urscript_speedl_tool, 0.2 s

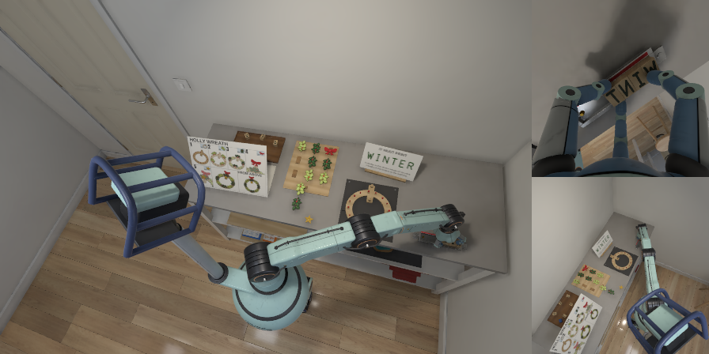R 546 1384 373, 23 97 -7, 15 -11 -98, 49, tips 0 -24 147, 44 25 147, -19 12 147. Base. Camera 2266, -15 87 47, 99 17 0

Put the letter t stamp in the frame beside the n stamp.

speedl(in_tool([0.005, 0.001, -0.003, 0.00, 0.00, 0.00]), a=5)
rq_move(194)
set_thumb([0.000, -0.027, 0.012])
set_index([0.000, 0.000, 0.000])
set_middle([-0.035, 0.042, 0.019])
set_base([0.000, 0.000, 0.00])
